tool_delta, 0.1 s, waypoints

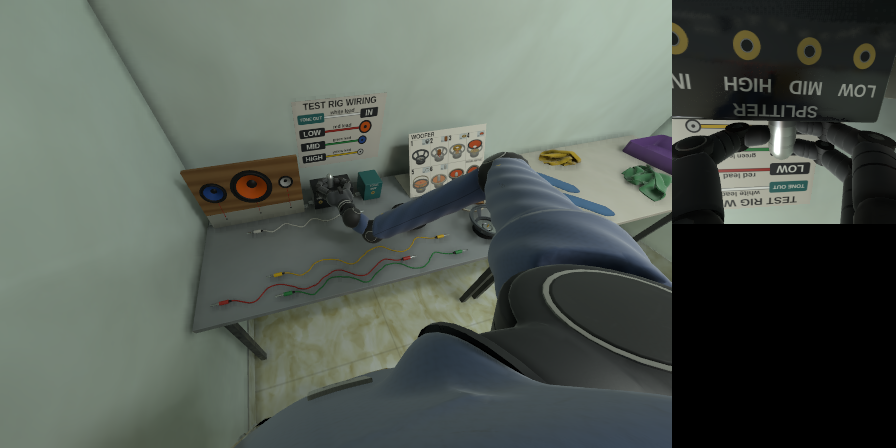R -33 638 843, -35 4 93, -94 -1 -35, 26, tips 0 -27 158, 15 22 160, -15 22 160. Base. Head -25 48. Camera 765, 0 74 67, 100 0 0

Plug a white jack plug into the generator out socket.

R500499500500501500486t500507497i500494498m500496499 E501500
